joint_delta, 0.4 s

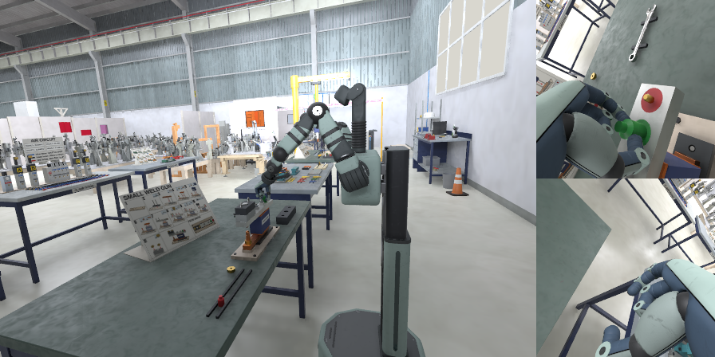R joints 158 53 44 88 75 -13 -52, 510 -409 314, 0 0 -100, 98 -20 0, 26, tips 13 13 91, 13 66 91, 5 37 62, -8 34 55. L joints 157 -10 -10 122 -32 -1 -22, 482 136 162, 1 0 -100, -86 51 -1, 7, tips 15 -25 91, 15 -51 92, 5 -37 53, -9 -37 47. Torso joints 720. Base. Camera 50 1348 518, 31 -93 -19, -95 -31 -6

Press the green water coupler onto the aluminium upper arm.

R500501500501500501500501t500500500i500500500m500500500r500500500 L512502498495496481500504t500503500i500497499m500500500r500500500 B500500500
